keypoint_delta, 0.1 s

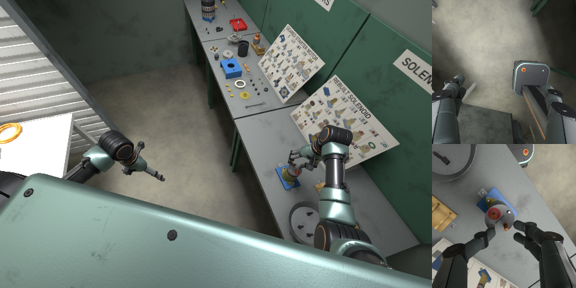R 362 720 322, -10 99 5, -91 -12 40, 30, tips 0 -23 145, 12 24 147, -12 24 147. L -287 681 256, 0 100 0, 97 0 -24, 126, tips 0 75 145, 12 -74 147, -12 -74 147. Base. Camera 1660, 0 86 50, 100 0 0

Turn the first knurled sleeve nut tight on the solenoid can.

R502506503494500490519498536t500498501i500500500m500500500 L501500501499500499499500499 B500500500
